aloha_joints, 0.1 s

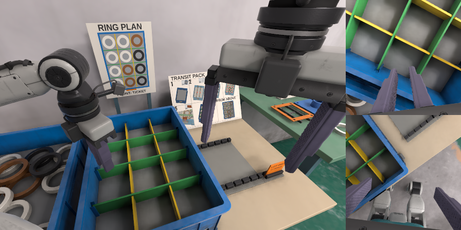R joints 112 8 -75 88 -68 108 -93, 371 17 1088, 0 0 -100, 0 -100 0, 128. L joints 78 84 -62 135 101 -102 42, 297 328 939, 0 0 -100, -18 -98 0, 24. Torso joints 306. Base. Camera 148 41 1291, 72 38 -58, 47 -89 0
[1.369, 1.462, -1.080, 2.360, 1.761, -1.786, 0.737, 0.19, 1.948, 0.139, -1.309, 1.539, -1.188, 1.878, -1.631, 1.00, 0.306, 0.000, 0.000, 0.000]

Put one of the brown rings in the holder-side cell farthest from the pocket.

[1.370, 1.459, -1.080, 2.359, 1.761, -1.790, 0.740, 0.19, 1.948, 0.141, -1.308, 1.543, -1.188, 1.877, -1.630, 1.00, 0.306, 0.000, 0.000, 0.099]
